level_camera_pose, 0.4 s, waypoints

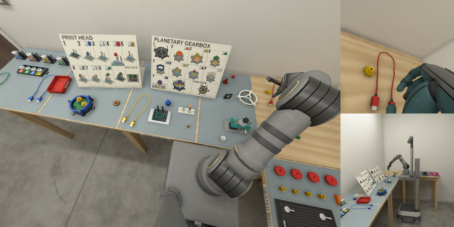R 585 579 421, 5 100 1, 86 -5 51, 15, tips 14 20 90, 15 58 91, 5 36 62. Base. Camera 686, 0 89 46, 100 0 0
R646645355505600501586495551015t500500500i500500500m500500500 B500500500

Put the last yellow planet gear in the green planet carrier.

R659660379504600504571495570015m500500499
